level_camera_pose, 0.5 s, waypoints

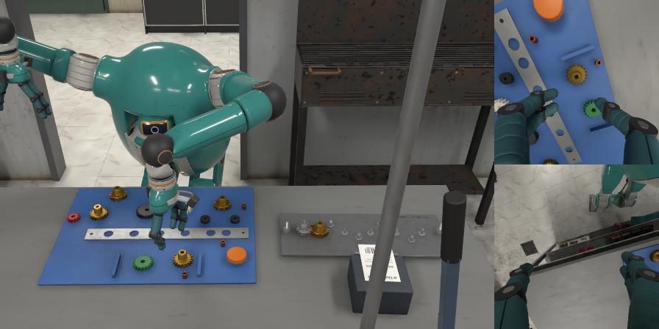R -646 692 1299, 0 100 0, 97 0 -24, 126, tips 0 -75 146, 12 74 147, -12 74 147. L -183 812 900, 1 100 0, -38 0 -92, 54, tips 0 36 145, 12 -35 146, -12 -34 146. Base. Camera 902, 0 56 83, 100 0 0
R339673575500600500597500476126t500500500i500500500m500500500 L454703475501600500462500408054t500500500i500500500m500500500 B500500500

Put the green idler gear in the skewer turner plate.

R338673575500600500597500476126 L437709471500600499458499409054
